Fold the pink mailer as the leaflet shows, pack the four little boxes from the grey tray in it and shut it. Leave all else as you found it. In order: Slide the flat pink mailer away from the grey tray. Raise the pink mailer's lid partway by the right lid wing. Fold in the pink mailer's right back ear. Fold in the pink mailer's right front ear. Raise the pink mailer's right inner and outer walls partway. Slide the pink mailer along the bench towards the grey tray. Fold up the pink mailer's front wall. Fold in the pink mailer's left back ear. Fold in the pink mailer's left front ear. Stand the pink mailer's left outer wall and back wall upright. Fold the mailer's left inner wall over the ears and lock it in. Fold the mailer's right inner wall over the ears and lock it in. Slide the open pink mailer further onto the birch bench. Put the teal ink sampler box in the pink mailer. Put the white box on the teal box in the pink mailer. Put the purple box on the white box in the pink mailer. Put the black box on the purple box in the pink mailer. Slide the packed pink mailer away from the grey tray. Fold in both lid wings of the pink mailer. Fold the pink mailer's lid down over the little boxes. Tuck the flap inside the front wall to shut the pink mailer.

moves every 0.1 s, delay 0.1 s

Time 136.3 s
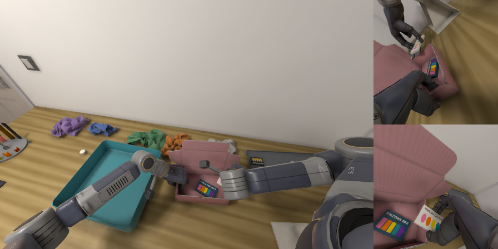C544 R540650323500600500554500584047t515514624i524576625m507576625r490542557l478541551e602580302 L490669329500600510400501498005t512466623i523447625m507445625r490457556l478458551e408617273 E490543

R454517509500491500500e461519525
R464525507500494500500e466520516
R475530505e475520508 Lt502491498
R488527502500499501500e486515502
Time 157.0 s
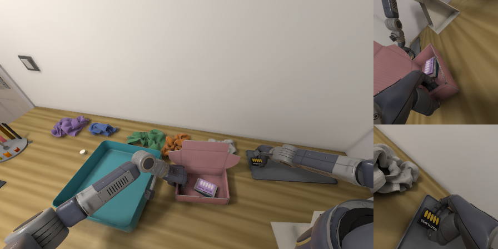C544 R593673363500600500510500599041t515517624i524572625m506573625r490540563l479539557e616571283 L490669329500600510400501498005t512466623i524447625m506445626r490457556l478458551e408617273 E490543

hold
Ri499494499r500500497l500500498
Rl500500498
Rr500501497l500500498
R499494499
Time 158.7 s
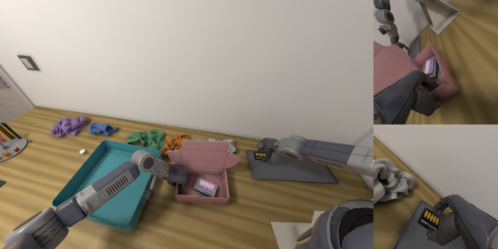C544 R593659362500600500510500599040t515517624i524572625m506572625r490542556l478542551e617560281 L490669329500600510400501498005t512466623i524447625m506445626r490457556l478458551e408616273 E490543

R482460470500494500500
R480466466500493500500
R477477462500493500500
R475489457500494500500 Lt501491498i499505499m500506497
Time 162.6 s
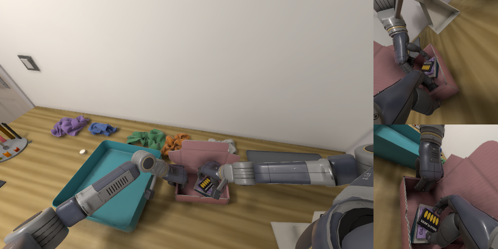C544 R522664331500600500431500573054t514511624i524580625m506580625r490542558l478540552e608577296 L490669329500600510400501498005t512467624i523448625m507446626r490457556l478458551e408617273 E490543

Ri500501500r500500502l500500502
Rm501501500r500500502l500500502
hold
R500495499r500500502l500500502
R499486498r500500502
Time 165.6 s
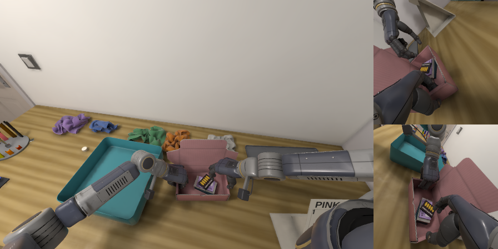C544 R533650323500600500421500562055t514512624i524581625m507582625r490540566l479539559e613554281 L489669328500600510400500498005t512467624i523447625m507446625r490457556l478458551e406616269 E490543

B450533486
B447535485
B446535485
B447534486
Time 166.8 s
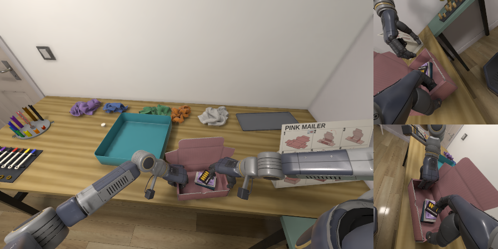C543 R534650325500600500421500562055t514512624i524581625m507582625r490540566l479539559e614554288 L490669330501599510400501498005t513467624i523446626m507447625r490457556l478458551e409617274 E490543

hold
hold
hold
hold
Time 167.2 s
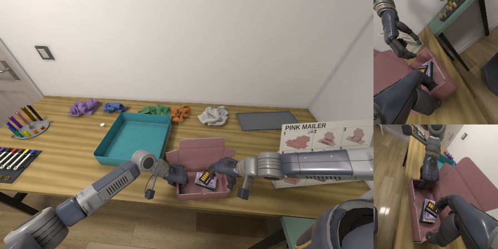C544 R533650325500600500421500562055t514512624i524581625m507582625r490540566l479539559e614553286 L490669329500600510400501498005t513467624i523446625m507446625r490457556l478458551e408616273 E490543

hold
hold
R500496504503498500500 L498499505500501500500
R499492508506496501500 L496499511500502500500
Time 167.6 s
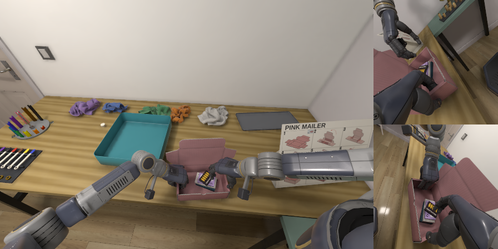C544 R534650325500600500421500562055t514512624i524581625m507582625r490540566l479539559e614553287 L490669329500600510400501498005t513467624i523446625m507446625r490457556l478458551e408617273 E490543

R499489510507495502500 L495499515500503500500
R500489511507494501500 L494499516500503500500
R500489511508494501500 L494499517500503500500
R499489511508495502500 L495499516500503500500
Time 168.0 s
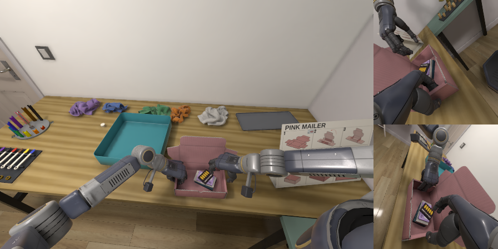C544 R534646330498600510417493556055t514512624i524581625m507582625r490540566l479539559e614550286 L488669335500600510400500502005t512466624i523447625m507446625r490457556l478458551e409614277 E490543

R499490510507495502500 L495500514501503500500
R499491509506496501500 L495500512
R499494504504498500500 L497499506
L498499501500500500500
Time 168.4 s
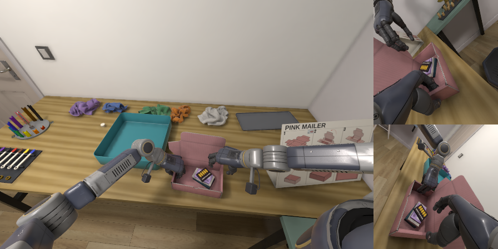C544 R533642334495598519414486549055t514512624i524581625m507582625r490540566l479539559e613548285 L486669341501599510400500506005t512466624i523447625m507445625r490457556l478458551e412612281 E490543

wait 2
R500500499
Lt502490497i500504499m499505498
hold
L499499498
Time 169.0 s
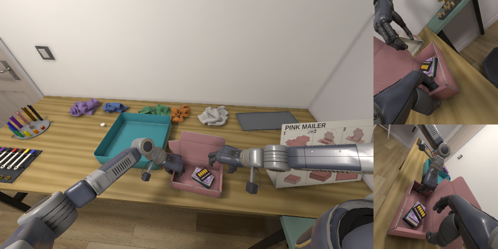C544 R533642335495598521413485548055t514512624i524581625m507582625r490540566l479539559e614548284 L485669342501599510400500506005t511466624i523447625m507445625r490457556l478458551e412612282 E490543

hold
hold
hold
R498499500500499500500 L498499500 B500500499
R496499503 L496499501500499500500 B498501495
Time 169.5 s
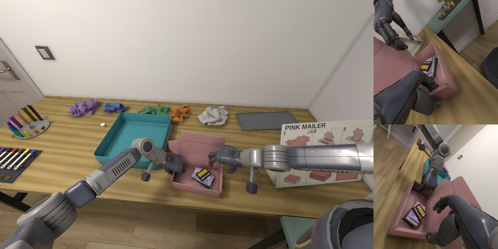C544 R533642335495598521413485548055t514512624i524581625m507582625r490540566l479539559e614548284 L485669342501599510400500506005t512466624i524447625m507445626r490457556l478458551e412612281 E490543

R495500505500499500500 L495499502 B497503492
R495499503500499500500 L495499501500499500500 B496503492
R497499500500499500500
R498499499
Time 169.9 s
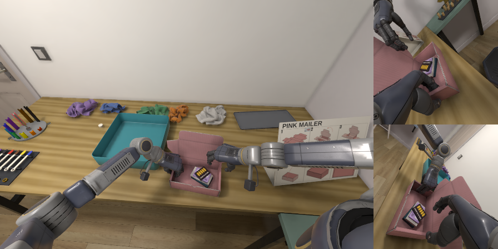C544 R532642337494598521413485546055t514512624i524581625m507582625r490540566l479539559e612547288 L484669343501600510400500505005t512466624i524447625m507445626r490457556l478458551e412612281 E490543

hold
hold
hold
hold
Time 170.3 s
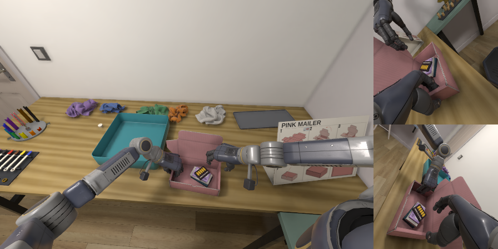C544 R532642337494598520412485546055t514512624i524581625m507582625r490540566l479539559e611546288 L484669343501600510400500505005t512466624i524447625m507445626r490457556l478458551e412612281 E490543

Lt503490497i498505498m499506497
hold
hold
hold
hold
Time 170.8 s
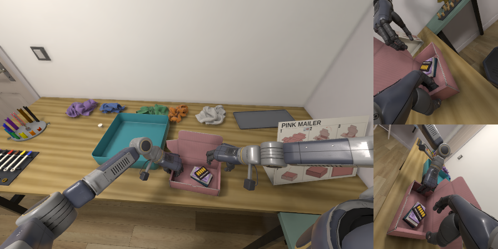C544 R532642337494598520412485546055t514512624i524581625m507582625r490540566l479539559e611546288 L484669343501600510400500505005t512466624i523447625m506445625r490457556l478458551e412612281 E490543

Re502504499
Re505508496
Re505508496
Re505511495
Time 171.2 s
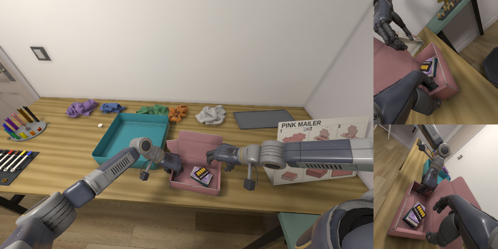C544 R532642337494598521412485546055t514512624i524581625m507582625r490540566l479539559e613548287 L484669343501600510400500505005t512466624i523447625m506445625r490457556l478458551e412612281 E490543

Re508518491
Re510524488
Re511532484
Re510540480
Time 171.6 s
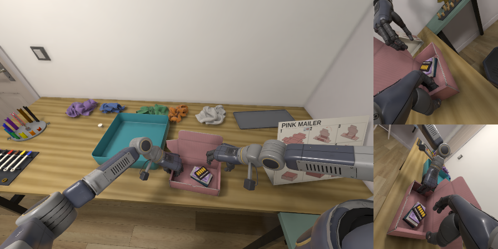C544 R532642337494598520412485546055t514512624i524581625m507582625r490540566l479539559e616556283 L484669343501600510400500505005t512466624i523447625m506445625r490457556l478458551e412612281 E490543

Re507545479
Re503549478
Re498551478
R500499499e493550479
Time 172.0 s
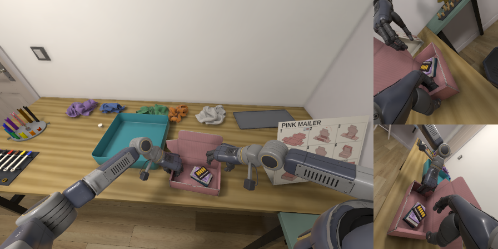C544 R531642337494598520412485546055t514512624i524581625m507582625r490540566l479539559e619575273 L484669343501600510400500505005t512466624i523447625m506445625r490457556l478458551e412612281 E490543

Re489549480
Re484549482
Re480546484
Re485529491
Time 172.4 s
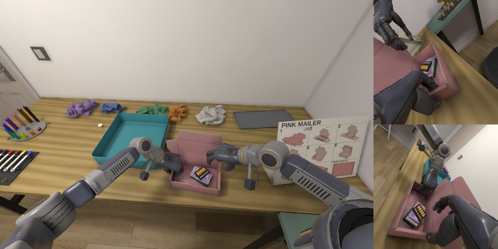C544 R532641337494598520412485546055t514512624i524581625m507582625r490540566l479539559e615597264 L484669343501600510400500505005t512466624i523447625m506445625r490457556l478458551e412612281 E490543

hold
hold
hold
hold
R498499500 L498499499 B500500498
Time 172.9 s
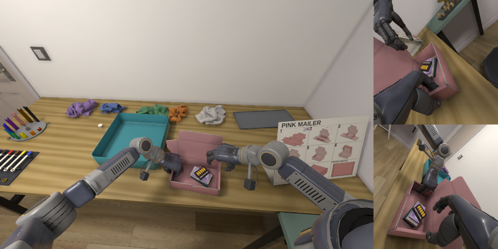C544 R532642337494598520412485546055t514512624i524581625m507582625r490540566l479539559e611604261 L484669343501600510400500505005t512466624i523447625m506445625r490457556l478458551e412612281 E490543

R497499502500499500500 L497499500500499500500 B499501496
R496499503 L496499501500498500500 B498502494
R495499503500498500500 L494499501500498500500 B497503491
R493499504501497500500 L492499501500498500500 B497503489
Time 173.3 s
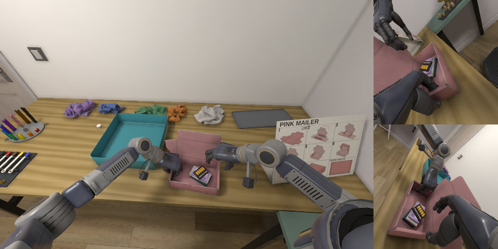C544 R530642338494598520412485545055t514512624i524581625m507582625r490540566l479539559e611604263 L482669343500600509400500503005t512466624i523447625m506445625r490457556l478458551e411612281 E490543

R491500506501497500500 L491499501501497500500 B496504487
R490500507500497500500 L490499502501497500500 B495505485
R490499508500497500500 L489499502500497500500 B495505483
R488499508500497500500 L488499502500496500500 B495505481
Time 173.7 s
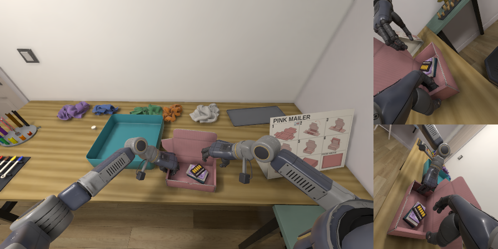C544 R527642341493598520410485541055t514512624i524581625m507582625r490540566l479539559e610604268 L479669344500599510400500499005t512466624i523447625m506445625r490457556l478458551e410612279 E490543

R487499509500496500500 L487500502500496500500 B495506480
R487499509500496500500 L487500502500496500500 B494506479
R486499509501496500500 L486499502500495500500 B494506478
R486499509501495500500 L486499502500495500500 B493507477
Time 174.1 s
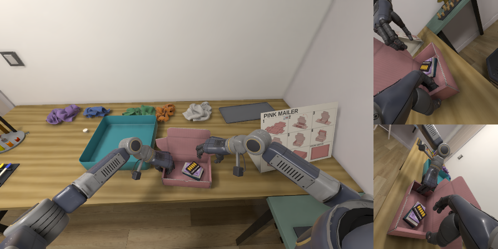C544 R521642346492598519407485535055t514512624i524581625m507582625r490540566l479539559e607604278 L473669346499600510400500493005t512466624i523447625m506445625r490457556l478458551e408613277 E490543

R485500510500495500500 L486499502500496500500 B493507477
R484499510500496500500 L485499502500495500500 B493507477
R485499509500496500500 L485499501500495500500 B494507477
R485499509501495500500 L485500501500496500500e493498496 B494507477
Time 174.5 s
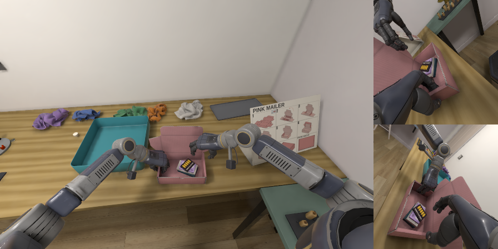C544 R515641351491598519405485528055t514512624i524581625m507582625r490540566l479539559e603603287 L467669347499600510401500485005t512466624i523447625m506445625r490457556l478458551e405614274 E490543

R485500508501495500500 L485500501500496500500 B494506478
R486500507500496500500 L486499501500496500500 B494506479
R487499506500496500500 L488499500500496500500 B494506480
R487499506500497500500 L488499500500496500500 B494505481
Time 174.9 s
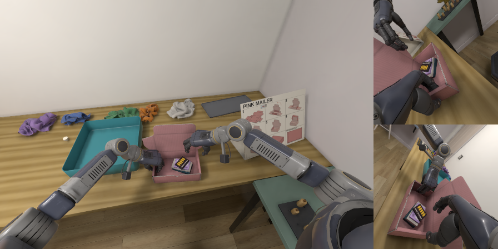C544 R509642354490598518404485522055t514512624i524581625m507582625r490540566l479539559e599602292 L461669348499600509402501480005t512466624i523447625m506445625r490457556l478458551e403613272 E490543

R488499505500497501500 L489499500500496500500 B495505483
R490499504500497501500 L491499499500497501500 B496505485
R491500504500497500500e493496510 L492499500501498501500 B496504486
R492500503e494495510 L493499500500498500500 B497503488
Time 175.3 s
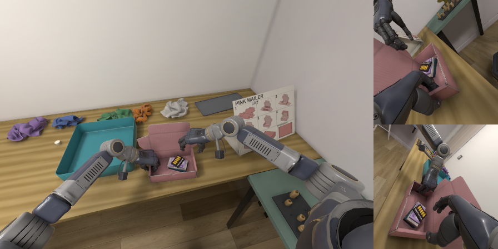C544 R504641357488598517403485518055t514512624i524581625m507582625r490540566l479539559e595602298 L456669348498600509403500475005t512466624i523447625m506445625r490457556l478458551e401614270 E490543

R494499502501499500500 L494499499500498500500 B497503491
R496499501501499500500 L496499499500498500500 B498502494
R497499501500499500500 L497499499 B499501496
hold
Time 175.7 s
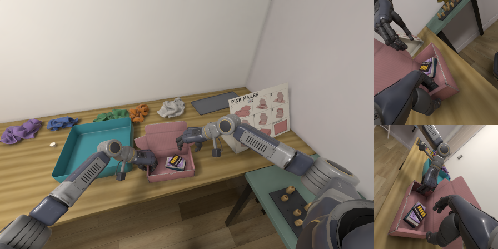C544 R501641359488598518402485515055t514512624i524581625m507582625r490540566l479539559e593600301 L454669349497600509404500472005t512466624i523447625m506445625r490457556l478458551e401614268 E490543

hold
hold
hold
R502497499502497501500t501503500i500497500m500498500 Lt502491497i500504498m500504498
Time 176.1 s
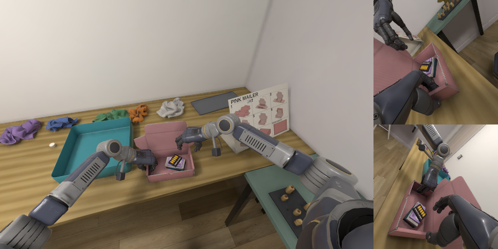C544 R501641359488598517402485515055t514512624i524581625m507582625r490540566l479539559e593600301 L454669349497600509404500472005t512466624i523447625m506445625r490457556l478458551e401614268 E490543

R503495499505493502500t501504500i500498500m500499500 Lt501496499i500501499m500502499
R504494500506491503500t501508500i500496500m500496500r500500498l500500499 Lt500501500i500499500m500499500
R505494500506491503500t500501500i500499500m500499500r499500500l500500501 Lt500502500i499498500m500498500
R505493500507490503500t500505500i500497500m500497500r500500499l500500499 L500499499t500503500i500497500m500497500
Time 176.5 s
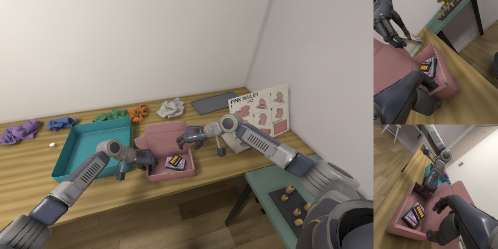C544 R502639359482596522402481503046t515517624i524578625m507579625r490540565l479539559e594602299 L454669349497600509404500472008t512468624i523446625m506444626r490457556l478458551e401614268 E490543

R505493500507489503500t499498500i500499500m500499500r500500501l500500501 L500498499t500504500i500496500m500496500
R505493501507489503500i500500501 L500493499t501510500i500487500m500488500r500502503l500501503
R505493500507489503500i500501500 L499487499t502517501i500479501m500481500r500501503
R506493501508489503500t500499500 L498474499t503512501r500502506l501502505
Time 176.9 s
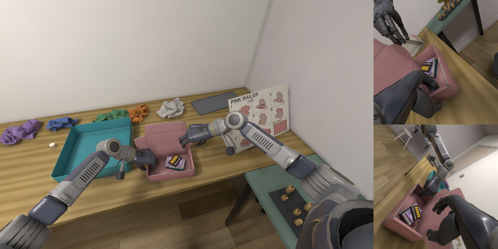C544 R504637360474592529404477485046t515516624i524577626m507578625r490540566l479539560e594604297 L454667349497600509404500472025t512475624i523437625m507435625r490458558l478459552e400614268 E490543

R506493501508489503500 L498462498t502506500r500501504l500501503
R506492502508488504500e498499503 L497463498501501500500i501497500r500500504l500500503
R506491503508486504500 L497470499503503499500r500500502l500500502
R506491504509485504500 L497476500505506498500r500500502e494492501
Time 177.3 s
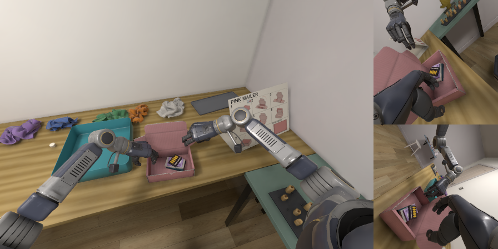C544 R506634361465587533408476468047t515516624i524578625m507578625r490540566l479539560e594605296 L453654348497599510404500472046t515484624i523423626m507423625r490459563l478460556e397610269 E490543

R506492505510485504500 L497480500507508497500r500500502l501500501e494495499
R506492506510486504500 L496483500508510496500r500500502l501500501
R506491507510486504500 L496484500510511495500r500501501
R506491508509486504500 L496485501511512495500r500501501l500501501
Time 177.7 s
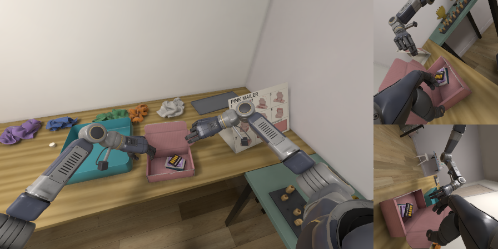C544 R508630364452580536420476445047t515516624i524578625m507578625r490540566l479539560e592604299 L451645349503598520402506484047t515484624i524422626m507423625r490459565l478460558e394608268 E490543

R505492509509486504500 L496486501511513496500
R504493511508488503500 L495486502511514496500
R503495512506490502500 L494486502512514495500
R501497514504494502500 L494486503512513495500
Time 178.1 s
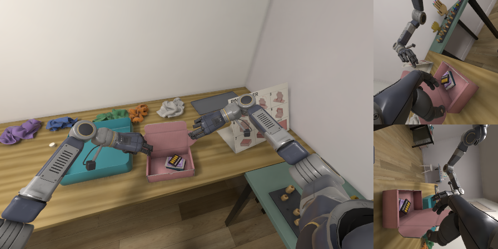C544 R510626368440572535434480427047t515516624i524578625m507578625r490540566l479539560e588601304 L450638351515593534401514505047t515484624i524422626m507423625r490460566l478461559e394609267 E490543

R499500516503497501500e487488516 L493486504511513495500
R496508516502498500500e485490515 L492486505511513496500
R491517512e482497512 L492486506512513496500
R487521505e484504506 L491488507512513495500
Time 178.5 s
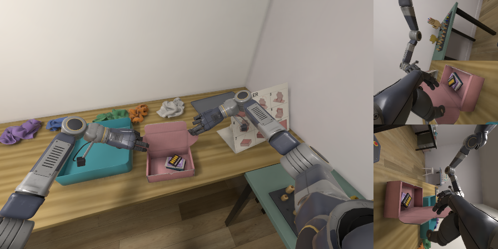C544 R509627376436569534440483422047t515516624i524578625m507578625r490540566l479539560e582597311 L447632353530584545406519527047t515484624i524422626m507423625r490460566l478461559e395608268 E490543

R486520499e488506502 L490488508511513495500
R491512497 L491489511510512496500
R497504497 L492491514509511497500
L495498519506507498500
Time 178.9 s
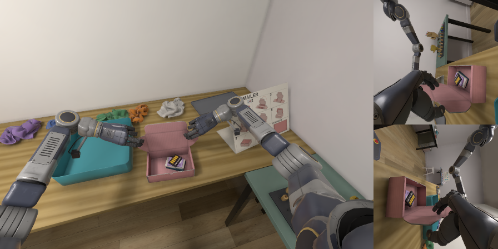C544 R504635377436569534440483422047t515516624i524578625m507578625r490540566l479539560e578599312 L444626359546572552416518550047t515484624i524422626m507423625r490460566l478461559e396605273 E490543

L499507523
L509520517501500500500
L516528508e512503509
L512520502e507503504
